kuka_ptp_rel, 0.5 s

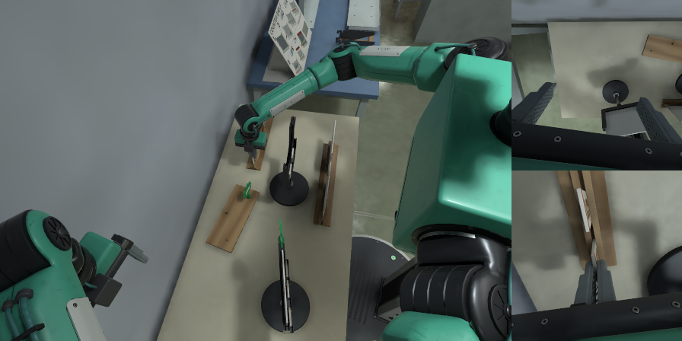R joints 58 32 -80 82 -116 79 130, 614 -175 65, 0 0 -100, -98 -19 0, 3. L joints 119 65 -100 99 105 -105 34, 544 424 516, 0 0 -100, 0 -100 0, 110. Torso joints 779. Base. Camera 273 397 996, 27 -46 -84, -91 -40 -8

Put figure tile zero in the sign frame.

R: PTP_REL {A1 2.07, A2 1.35, A3 1.21, A4 3.50, A5 1.50, A6 3.32, A7 1.19}
R: GRIP(0.0)
